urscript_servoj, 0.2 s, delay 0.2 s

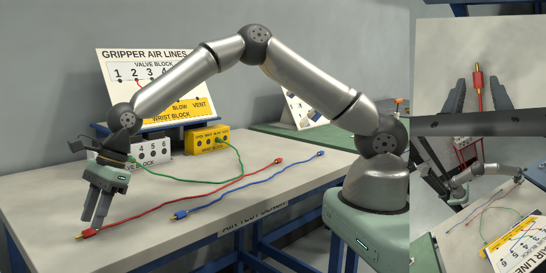R joints 27 50 38 83 -22 35 -23, 717 20 917, 34 24 -91, 56 -83 0, 36. Torso joints 510. Base. Camera 594 714 1262, -17 -96 -24, -99 17 0
servoj([0.4691, 0.8768, 0.6673, 1.4477, -0.3908, 0.6134, -0.4050])
rq_move(171)
set_torso([0.510])
set_base([0.000, 0.000, 0.0000])

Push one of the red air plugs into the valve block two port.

servoj([0.4525, 0.9129, 0.6510, 1.4366, -0.4026, 0.5866, -0.4090])
